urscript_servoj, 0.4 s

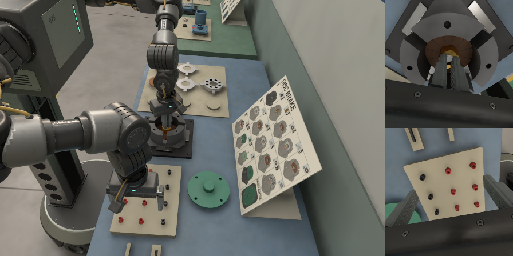R joints 112 60 -127 113 -70 3 47, 446 -435 116, 0 0 -100, -100 -5 0, 110. L joints 95 -12 -111 83 -68 7 128, 465 -65 65, 0 0 -100, -84 -54 0, 8. Torso joints 786. Base. Camera 583 -790 769, -2 72 -70, 99 9 6
servoj([1.9598, 1.0459, -2.2091, 1.9662, -1.2225, 0.0603, 0.8213]) # right
rq_move(0) # right
servoj([1.6498, -0.2047, -1.9458, 1.4512, -1.1906, 0.1198, 2.2378]) # left
rq_move(236) # left
set_torso([0.786])
set_base([0.000, 0.000, 0.0000])

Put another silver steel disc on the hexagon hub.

servoj([1.9601, 1.0465, -2.2091, 1.9676, -1.2226, 0.0597, 0.8219]) # right
servoj([1.6736, -0.1986, -1.9255, 1.4687, -1.2070, 0.1350, 2.2478]) # left
rq_move(234) # left
set_base([0.000, 0.000, -0.0001])
